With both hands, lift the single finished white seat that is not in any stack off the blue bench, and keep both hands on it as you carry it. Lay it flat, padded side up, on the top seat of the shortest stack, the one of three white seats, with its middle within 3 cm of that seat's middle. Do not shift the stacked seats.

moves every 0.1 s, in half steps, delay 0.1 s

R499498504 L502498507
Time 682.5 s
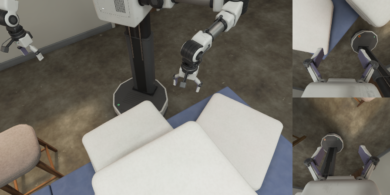C554 R345664442500600500409500542096e368556495 L537683397500600500409500542096e589613454

R499504504 L502502507
R499518504e499522496 L501516504e497508497
R499536504e501540496 L501532504e497526497
R499550502e499554496 L501548504e497540497
R499556502e499556491 L501554504e497538497
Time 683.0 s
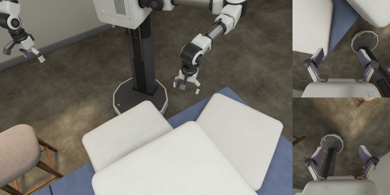C554 R344669442500600500409500542096e368559495 L537688397500600500409500542096e589616454

R499554502e499554491 L501554504e495536496
R499550504e499552496 L500548506e497540497
R499542504e501550498 L500540506e498544499
R499530504e501542502 L502528507e501544502
R499514504 Le500524500
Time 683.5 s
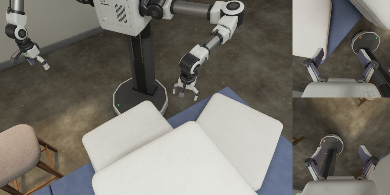C554 R345682442500600500409500542096e368572494 L537701397500600500409500542096e589627454

hold
hold
hold
hold
L501500502498500499460
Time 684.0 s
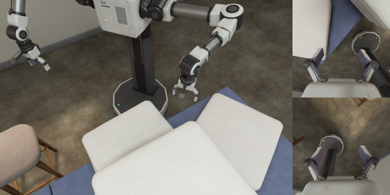C554 R344683442500600500409500542096e368574495 L537701397500600500409500542096e589631454

L507504492498502499460
L513510477496502499460
L525520451494504498460
L533530426490506497460
L538538409489508497462
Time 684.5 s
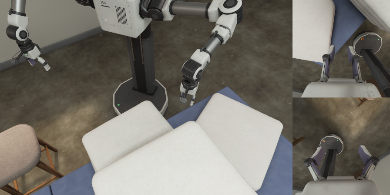C554 R345683442500600500409500542096e368574495 L541705390501600498410502544026e585622451

L541542400489510497500
L542544398487510494500
L542544398485510493500
L543546400481510492500
L543546400480510492500
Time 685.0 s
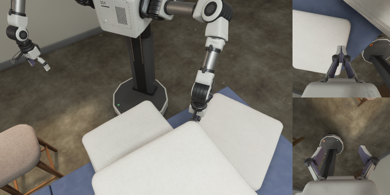C554 R344683442500600500409500542096e368574495 L550716365505599489414509550000e564611433

L544548403474510488500
L544550403471510487500
L544552409465510483500
L545552415464510481500
L543548427464510481500
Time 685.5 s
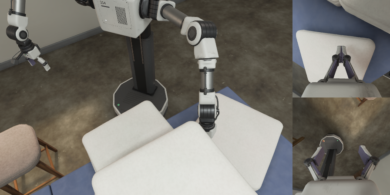C554 R344683442500600500409500542096e368574495 L561729341512594468421529554000e549624419

L537542440465510483500
L527528460472508487500
L516516476480506492500
L507504490
L502498501494500498500
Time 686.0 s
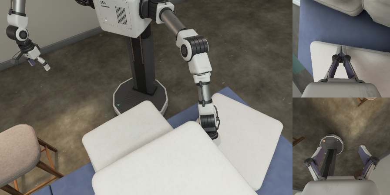C554 R345683442500600500409500542096e368574495 L567738329519583447429548551000e543639414

hold
hold
hold
L496504501
L489516495
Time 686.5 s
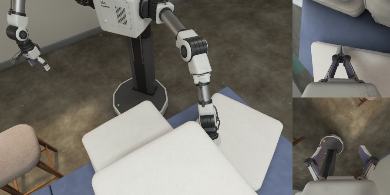C554 R345683442500600500409500542096e368574495 L568738328519582446429549550000e543640414

L481532486
L478544483
L481556486
L486558490
L494548500
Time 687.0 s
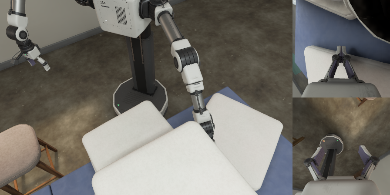C554 R344683442500600500409500542096e368574495 L564749324519582447429549550000e536652412

L501530509
L510512522501496502500
L520500531502492507500
L532498545507486512500
L541496556509484517500
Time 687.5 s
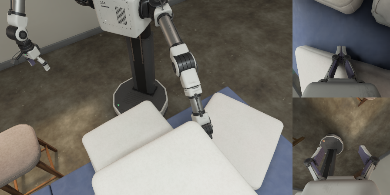C554 R344683442500600500409500542096e368574495 L565755326519583448426547548000e534660413

L550498563511480520500
L555498567513478521500
L554498569513474521500
L551496566514474521500
L549496567514474521500
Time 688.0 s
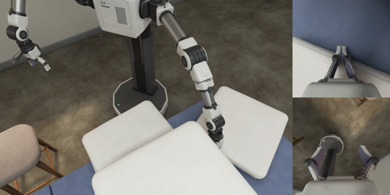C554 R345683442500600500409500542096e369574495 L577755340513590459412529537000e545653416

L550496568517474520500
L552498568515472519500
L550498563516474517500
L546496560516476515500
L543496557515478513500
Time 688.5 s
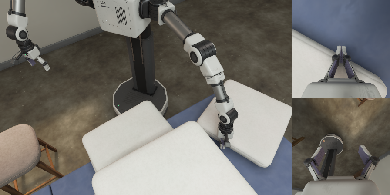C554 R344683442500600500409500542096e368574495 L588755354505596473402511519000e555651420

L535498548512482510500
L527496535508488507500
L516496524505492504500
hold
hold
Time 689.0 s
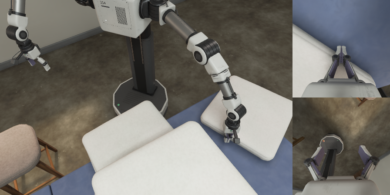C554 R344683442500600500409500542096e368574495 L595755361501598481400503508000e559652423

hold
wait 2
L496482501
L492464500
L485434495499500502500
L490418499499500504500
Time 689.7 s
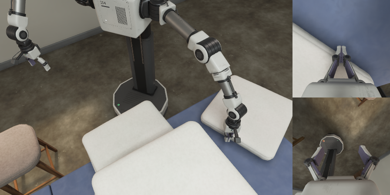C554 R345683442500600500409500542096e368574495 L595752361502598481400503508000e561649424

L523424520497494516500
L563448548494488527500
R501498502 L585468570490484534500
L587476579487484536540
L581478583485482535540
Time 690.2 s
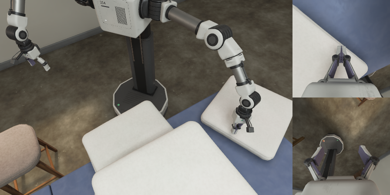C554 R344683442500600500409500542096e368574495 L603738367488597477401488502000e574640435

L576476588484482533540
L571478591482480530540
L569478596483478528540
L568480600483478528540e543530580
L563482603484478526520e535526569
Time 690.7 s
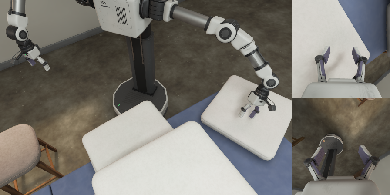C554 R344683442500600500409500542096e368574495 L623734387467586461409461490077e589647454

L560480604482478524500e525512556
L555476602482476519500e527512563
L553474608482476519500e527510577
L548476611482474519500
L543480611482474519500
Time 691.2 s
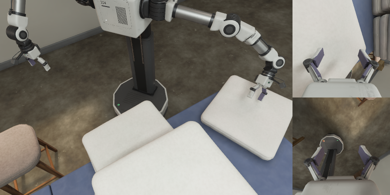C554 R345683442500600500409500542096e368575495 L639730412461572442421442480096e597651471

L539484612482472519500
L533490612480472519500
L524494612480470519500
L517500608480470519500
L510506603480470519500
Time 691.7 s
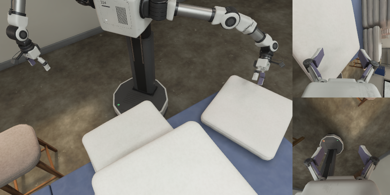C554 R345683442500600500409500542096e368575495 L649727438467555423438426474096e602654492

L502514595480470519500
L495522591480470519500
L489528583480472519500
L483532576479472521500
L479538569479470521500
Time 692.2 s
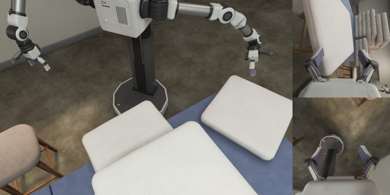C554 R345683442500600500409500542096e368575495 L650731461481536409458413475096e601660512

L473540561479470521500
L469546553479472521500
L465548548479472521500
L461552540479472521500
L458554533479474521500
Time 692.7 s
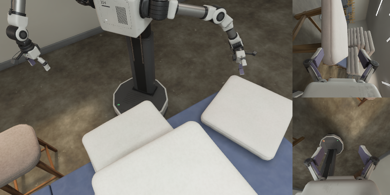C554 R345683442500600500409500542096e368575494 L644742476500516401480403484096e595672527

L456554526479474521500
L458550521480476519500
L465540512485482514500
L475526507491490510500
L486512504496494505500
